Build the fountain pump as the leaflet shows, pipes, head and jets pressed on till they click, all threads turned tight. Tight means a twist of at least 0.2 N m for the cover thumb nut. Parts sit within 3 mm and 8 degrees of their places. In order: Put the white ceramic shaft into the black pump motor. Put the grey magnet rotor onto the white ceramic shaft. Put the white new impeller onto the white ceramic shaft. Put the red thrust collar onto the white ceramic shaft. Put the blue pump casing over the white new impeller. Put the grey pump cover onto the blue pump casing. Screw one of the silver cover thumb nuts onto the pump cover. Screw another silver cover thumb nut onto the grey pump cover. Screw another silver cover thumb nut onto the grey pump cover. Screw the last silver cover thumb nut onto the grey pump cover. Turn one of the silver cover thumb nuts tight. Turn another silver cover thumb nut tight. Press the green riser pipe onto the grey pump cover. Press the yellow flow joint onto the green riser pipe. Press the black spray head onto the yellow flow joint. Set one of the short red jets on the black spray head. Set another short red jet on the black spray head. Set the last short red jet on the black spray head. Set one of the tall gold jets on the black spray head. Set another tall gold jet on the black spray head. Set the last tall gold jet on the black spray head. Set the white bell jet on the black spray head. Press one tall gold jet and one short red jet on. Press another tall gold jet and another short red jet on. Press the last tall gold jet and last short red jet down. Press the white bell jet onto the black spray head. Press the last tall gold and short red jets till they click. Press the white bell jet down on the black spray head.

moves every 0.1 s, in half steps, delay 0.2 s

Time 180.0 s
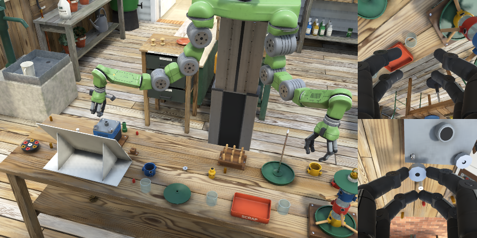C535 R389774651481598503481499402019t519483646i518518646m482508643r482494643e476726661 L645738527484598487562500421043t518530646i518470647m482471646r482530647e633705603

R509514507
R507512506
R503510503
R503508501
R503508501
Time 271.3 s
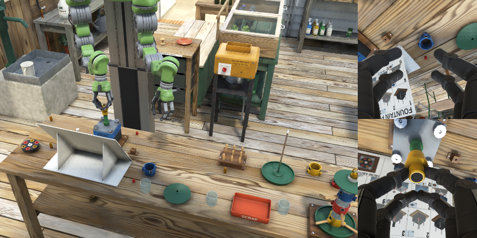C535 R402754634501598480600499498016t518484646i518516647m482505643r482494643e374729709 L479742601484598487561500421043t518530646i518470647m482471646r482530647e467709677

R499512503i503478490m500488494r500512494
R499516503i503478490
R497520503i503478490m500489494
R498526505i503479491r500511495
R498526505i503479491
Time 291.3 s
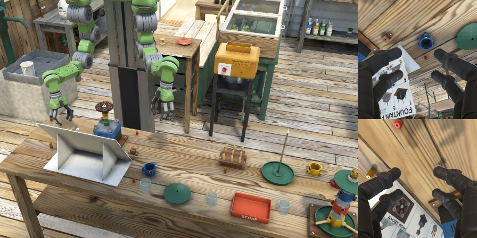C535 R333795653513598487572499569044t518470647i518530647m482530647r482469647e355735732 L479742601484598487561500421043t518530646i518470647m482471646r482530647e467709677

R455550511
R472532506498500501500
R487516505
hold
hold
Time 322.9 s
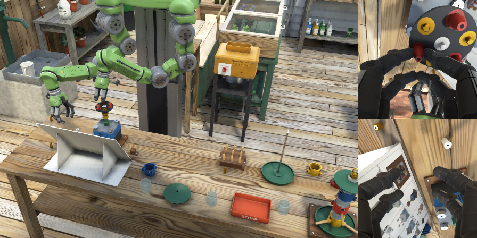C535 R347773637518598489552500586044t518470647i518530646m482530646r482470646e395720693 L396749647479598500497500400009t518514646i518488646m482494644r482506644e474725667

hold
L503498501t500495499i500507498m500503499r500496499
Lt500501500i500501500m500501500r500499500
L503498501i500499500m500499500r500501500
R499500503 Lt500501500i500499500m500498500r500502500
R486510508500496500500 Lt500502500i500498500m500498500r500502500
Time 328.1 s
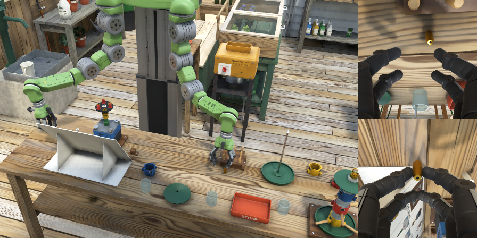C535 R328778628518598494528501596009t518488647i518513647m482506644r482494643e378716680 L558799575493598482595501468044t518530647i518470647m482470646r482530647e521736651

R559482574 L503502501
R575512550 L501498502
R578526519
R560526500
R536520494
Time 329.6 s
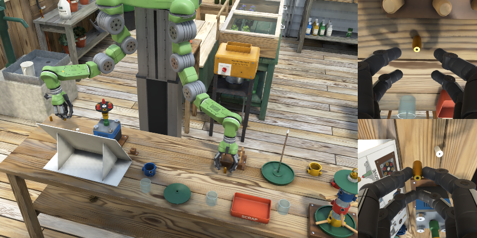C535 R348773641519598495528500596009t518488647i518513647m482506644r482494643e396719693 L560802574495598481596500472044t518530647i518470647m482470646r482530647e521736651

hold
hold
L499516503t500494500i500506500m500505500r500495500
L497530503t500488500i500512500m500511500r500489500
L498526501t500487500i500513500m500511500r500488500
L498516501t500487499i500513499m500512500r500488500
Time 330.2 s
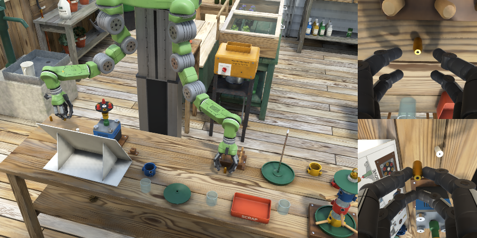C535 R348773641519598495528500596009t518488647i518513647m482506644r482494643e396719693 L560805575494598481596500472033t518524647i518475647m482474646r482525647e521737651

L499506503t500494500i500506499m500511500r500490500
Lt500495500i500506500m500505500r500495500
Lt500499500i500501500
Lt500496498i500506498m500503498r500496498
L501500502t500493496i500511495m500508496r500491496
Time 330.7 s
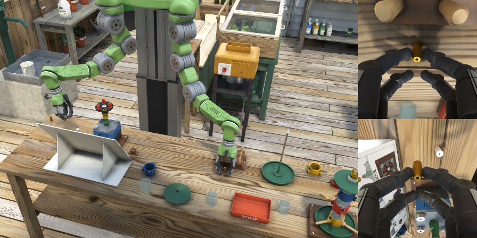C535 R348773641519598495528500596009t518488647i518513647m482506644r482494643e396719693 L560808575495598481596500472012t518513647i518485647m482487646r482513647e521737651

L501496502t500491496i500514494m500511495r500489495
L498480501i500513495
L496462501t500491497
L493438503
L486420501
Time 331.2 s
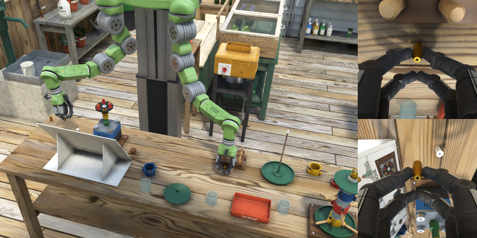C535 R348773641519598495528500596009t518488647i518513647m482506644r482494643e396719693 L559802575495598481596500472010t518512646i518487646m482494643r482506643e520737651

L468414502
L449420502
L424450504
L406484502501498502500
L409512503
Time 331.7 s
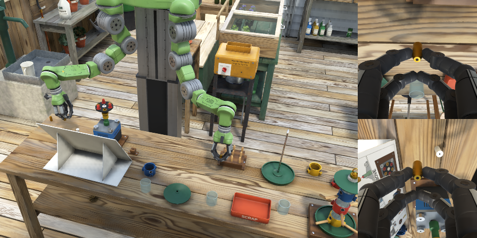C535 R348773641519598495528500596009t518488647i518513647m482506644r482494643e396718693 L548785575495598480596499472010t518512646i518486646m482494643r482506643e516735654

L426526503
L449528502
L471520503
L486510503
L496502501
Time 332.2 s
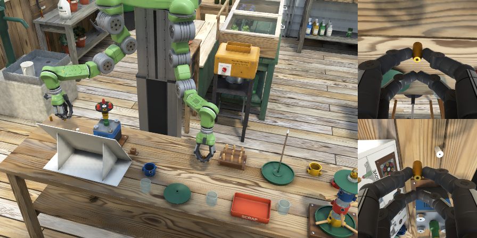C535 R348773641519598495528500596009t518488647i518513647m482506644r482494643e396719693 L531790575495598481596500473010t518512646i518486646m482494643r482506643e510738660

hold
hold
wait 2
B498498500
B492492500
B483482500
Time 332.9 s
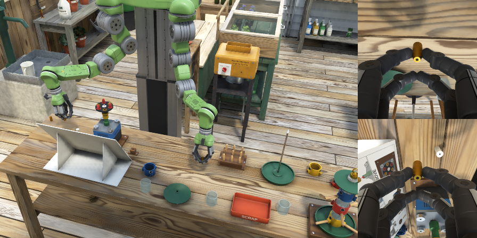C535 R348773641519598495528500596009t518488647i518513647m482506644r482494643e395719694 L530791575494598481596500473010t518512646i518486646m482494643r482506643e509738660

B473473501
B466466501
B461460500
B457456500
B456455501
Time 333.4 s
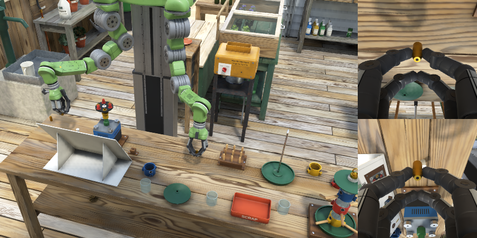C535 R338773660519598495528500596009t518488647i518513647m482506644r482494643e385718712 L520790594494598481596500473010t518512646i518486646m482494643r482506643e499739680

B457456501
B460459501
B465464500
B472471500
B479479500
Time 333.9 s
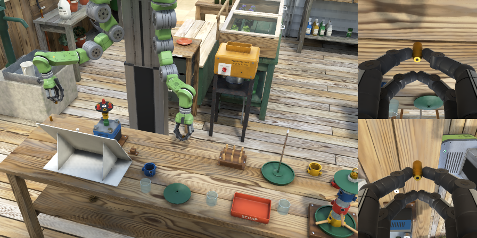C535 R321773690519598495527500596009t518488647i518513647m482506644r482494643e369719740 L503790625495598480596500473010t518512646i518486646m482494643r482506643e483738707

L505504496 B488488500
hold
hold
hold
hold
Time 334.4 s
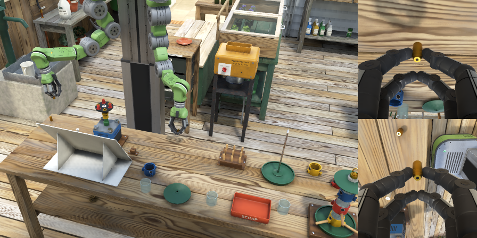C535 R318773695519598495527500596009t518488647i518513647m482506644r482494643e365719747 L500790630495598480596500473010t518512646i518486646m482494643r482506643e479738714

hold
hold
R498502505 L498498505
R500510500e499510498 L500508500e501510497
R502516499e499518498 L501518497e501518497
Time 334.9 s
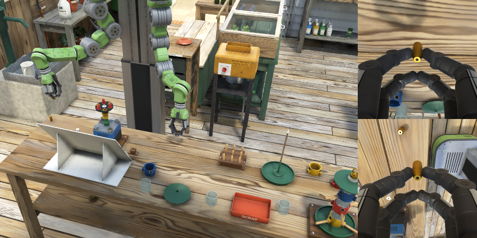C535 R318773695519598495527500596009t518488647i518513647m482506644r482494643e365719747 L500790630495598481596500473010t518512646i518486646m482494643r482506643e479739714

R502514499e500518500 L502518499e500518500
hold
hold
hold
hold
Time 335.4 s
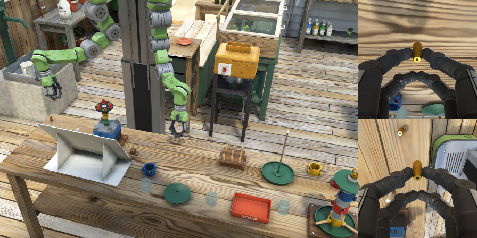C535 R318776695519598495527500596009t518488647i518513647m482506644r482494643e365722747 L500794630494598481596500473010t518512646i518486646m482494643r482506643e479742714

R501500502
R502492499
R503474497500504500500
R502450493500508500500
R503426486500510500500
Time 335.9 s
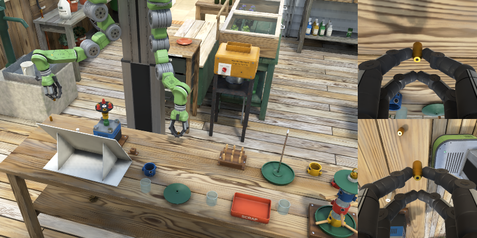C535 R318773694519598495529500596009t518488647i518513647m482506644r482494643e365721747 L500794630494598481596500473010t518512646i518486646m482494643r482506643e479741714

R510412470500512500500e486468482 Lt500490496
R519418443500516500500
R530436417500520500500
R544464404499518498500
R559486402499516498500
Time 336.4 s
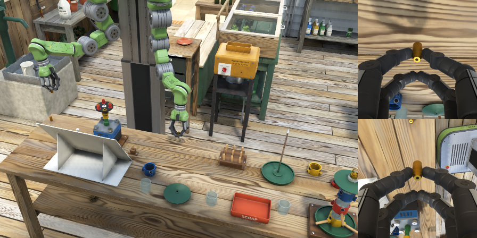C535 R322754682517598492541500591009t518488647i518513647m482506644r482494643e362713741 L500793630494598481596500473009t518512646i518486646m482494643r482506643e479741714

R572496408500516500500e507508457
R585498420498516501500e517502467
R596498433497516499500
R603496445497516499500
R607492456497514499500
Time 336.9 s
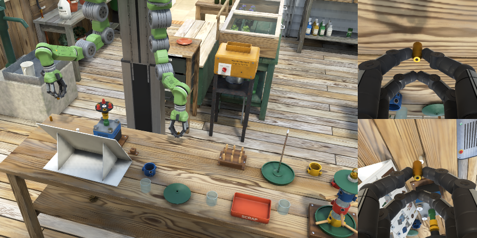C535 R342752657516598490555499584009t518488646i518513647m482506644r482494643e364715730 L500794630495598481596500473009t518512646i518486646m482494643r482506643e479742714

R599472462497510499500
R569436462499502498500e516456468 Le501502497
R553416454499492498500e510430453 Le501504497
R561434442499480498500e512436442 Le501504497
R580464441499470498500e521452443 Le501504497
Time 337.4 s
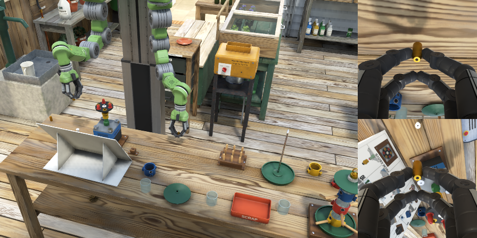C535 R367738643516598489557500582009t518488646i518513647m482506644r482494643e370708721 L500794630494598481596500473009t518512646i518486646m482494643r482506643e479742714

R598486460498466501500
R604502485498468501500
R594518511497472499500
R574524525497480499500
R548522524499488498500
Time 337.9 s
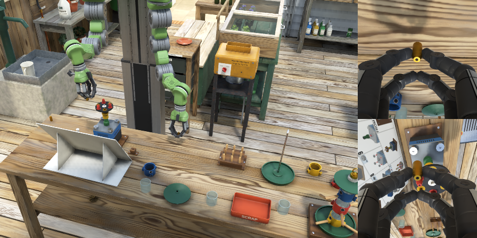C535 R392738637518598494532500595009t518488646i518513647m482506644r482494643e379703713 L501794630494598481596500473009t518512646i518486646m482494643r482506643e479743714

R524516517499492498500
R507508508
hold
hold
hold
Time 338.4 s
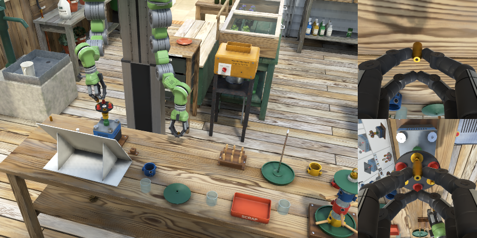C535 R398741639519598494527500596009t518488646i518513647m482506644r482494643e381706715 L500794630494598481596500473009t518512646i518486646m482494643r482506643e479743714

hold
hold
R498498505
R495500504
hold
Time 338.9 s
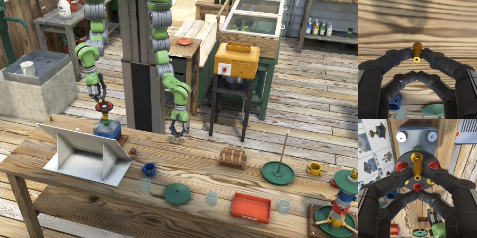C535 R398741640519598494527500596009t518488646i518513647m482506644r482494643e381706716 L501794630494598481596500473009t518512646i518486646m482494643r482506643e479743714

hold
R500498504
hold
R501502502
R501506502
R501508502499500498500
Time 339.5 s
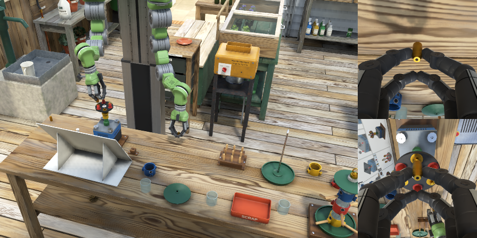C535 R397741640519598494527500596009t518488646i518513647m482506644r482494643e381706716 L501794630494598481596500473009t518512646i518486646m482494643r482506643e479743714

R499510503
R499510503
R499510503
R499510503
R499508503
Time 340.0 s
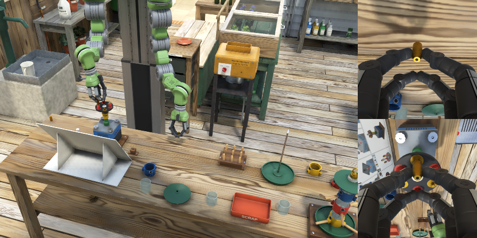C535 R398744639520598494527500596009t518488646i518513647m482506644r482494643e381708716 L500794630494598481596500473009t518512646i518486646m482494643r482506643e479743714

R499506503
R499504503
hold
hold
Rt500506498i500491497m500497499r500503499 L498476501500502500500
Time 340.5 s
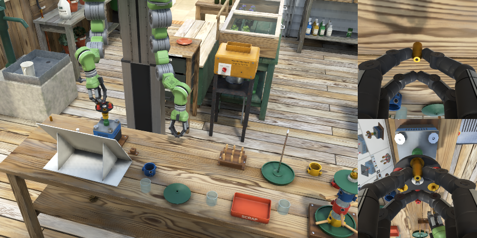C535 R398746639520598494527500596009t518488646i518513647m482506644r482494643e381709716 L500794630494598481596500473009t518512646i518486646m482494643r482506643e479743714

R499498503t500501500i500498500m500499500r500501500 L497450497500504500500
Rt500499500i500501500m500501500r500499500 L496422495500506500500
Rt500499500i500501500m500502500r500498500 L493400494500508500500
Rt500498500i500502500m500502500r500498500 L493384492500510500500
Rt500498500i500503500m500503500r500497500 L494372490500510500500
